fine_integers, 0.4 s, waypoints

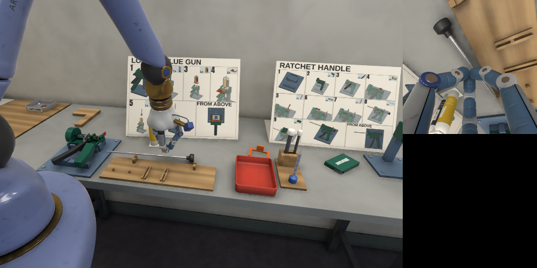R 374 -241 53, 15 -3 -99, -38 92 -9, 1, tips 0 -9 146, 7 4 146, -7 3 146. Base. Camera -222 -314 443, 86 -5 -50, -4 -100 2
37355,-24101,5294,-5944,29370,-929,78,0,-931,14571,686,441,14589,-693,335,14593,0,0,0

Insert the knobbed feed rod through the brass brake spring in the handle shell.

38294,-22271,5493,-5846,28948,-1025,0,0,-631,14671,386,222,14679,-387,212,14679,14,-4,0
